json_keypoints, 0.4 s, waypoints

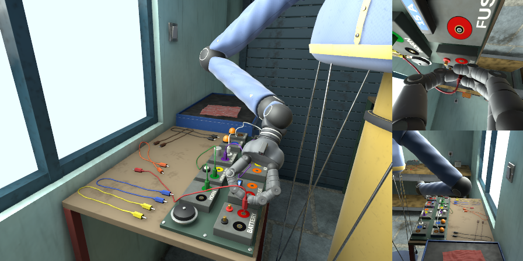R 424 100 70, 50 55 -67, -81 57 -14, 0, tips 0 -10 159, 15 0 158, -15 18 162. Base. Camera 600 580 453, -10 -93 -36, -99 10 1
{"arm": {"points": [363.6, 34.3, 151.0, 431.8, 94.1, 71.9, 415.7, 105.6, 69.1], "thumb": [0.0, -9.5, 159.2], "index": [15.2, 0.2, 157.9], "middle": [-15.2, 18.0, 162.3]}, "base": [0.0, 0.0, 0.000]}

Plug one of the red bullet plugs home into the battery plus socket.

{"arm": {"points": [364.7, 34.3, 144.9, 433.0, 94.8, 66.4, 416.9, 106.2, 63.7], "thumb": [0.0, 1.5, 152.2], "index": [15.2, -3.8, 155.8], "middle": [-15.2, 4.0, 155.3]}, "base": [0.0, -0.1, 0.000]}
